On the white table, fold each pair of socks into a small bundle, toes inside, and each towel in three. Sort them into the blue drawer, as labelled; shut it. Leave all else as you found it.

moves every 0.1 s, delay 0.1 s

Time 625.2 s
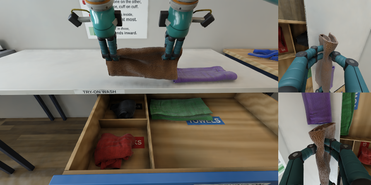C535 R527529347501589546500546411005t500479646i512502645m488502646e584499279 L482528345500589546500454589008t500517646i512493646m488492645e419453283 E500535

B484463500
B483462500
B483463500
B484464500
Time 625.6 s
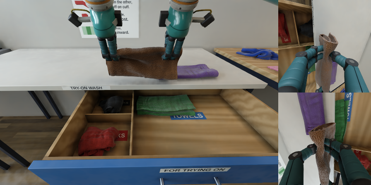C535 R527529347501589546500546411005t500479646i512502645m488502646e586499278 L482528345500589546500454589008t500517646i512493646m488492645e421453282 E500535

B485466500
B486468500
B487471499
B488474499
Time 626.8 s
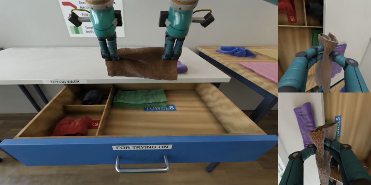C535 R527529347500589546500546411005t500479646i512502645m488502646e584499279 L482528345500589546500454589008t500517646i512493646m488492645e419453283 E500535

hold
hold
hold
hold
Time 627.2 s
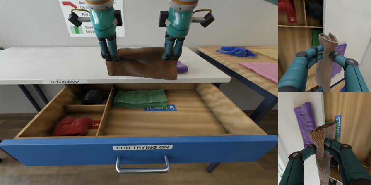C535 R527529347500589546500546411005t500479646i512502645m488502646e584499279 L482528345500589546500454589008t500517646i512493646m488492645e419453283 E500535

hold
E500502
E500515
E500533
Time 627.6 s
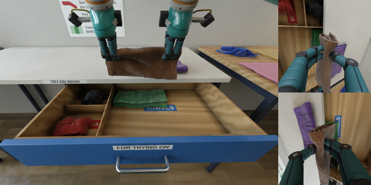C536 R527529347501589546500546411005t500479646i512502645m488502646e584499279 L482528346500589546500454589008t500517646i512493646m488492645e419453283 E500536

E500544
E500537
hold
hold
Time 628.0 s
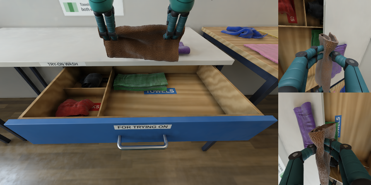C545 R527526349501589546500546411005t500479646i512502645m488502646e584496280 L482525347500589546500454589008t500517646i512493646m488492645e419450285 E500545

hold
hold
hold
hold
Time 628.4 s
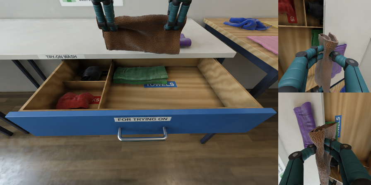C546 R527526349501589546500546411005t500479646i512502645m488502646e584495280 L482525347500589546500454589008t500517646i512493646m488492645e419449285 E500546

R500500501502500500500 L500500500502500500500
R500501501503500500500 L500501501503500500500
R500505501503500500500 L500505501
R500509501 L501510501502500500500i500519491
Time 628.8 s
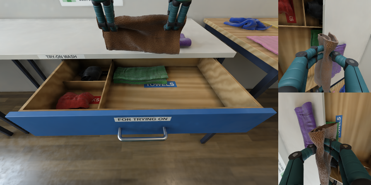C546 R527526349501588548500548412005t500479646i512502645m488502646e585496280 L482525348500587548500452587008t500517646i512493646m488493645e419450285 E500546

R500512501502500500500 L501513501502500500500
R501513501502500500500 L500513501502500500500
R500514501502500501500 L500513501503500500500
R500515501503501501500 L500515501
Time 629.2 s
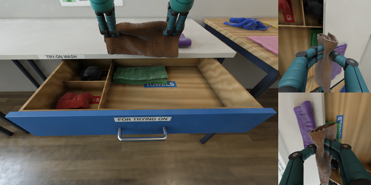C546 R527531350500586550501550414005t500479646i512502645m488502646e586499278 L482530348500586551499449586008t500517646i512493646m488493645e420454286 E500546

R500516501503500500500 L500517501502501500500
R500517501502500500500 L500517501503501500500
R500518501503500500500 L500518500503500500500
R500519501503500500500 L501519500503500500500
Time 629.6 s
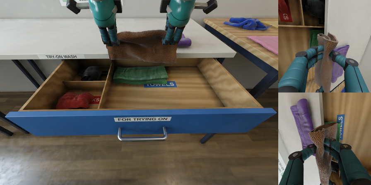C546 R527539350500584554500554416005t500479646i512501645m488501646e586503276 L482539349500584554500446584007t500517646i512493646m488493645e420459286 E500546

R500520501503500500500 L500520500503500500500e505512502
R500520501503500500500 L500520501503500500500
R500522500503500500500 L500522501503500500500t500473486
R500523500503500500500 L500523500503500500500
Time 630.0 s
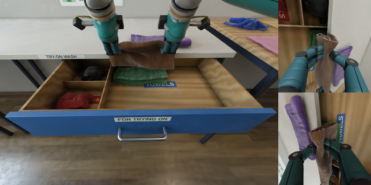C546 R527547351500582557500557418005t500479646i512501645m488501646e586507273 L482546349500582557500443582007t500517646i512493646m488493645e422465287 E500546

R500524500503500501500 L500523500503500500500
R500523501503500501500 L500524501503500500500
R501523501503501500500m500483491 L500524500503500500500
R500522501503501500500 L500523499503501500500e506515499
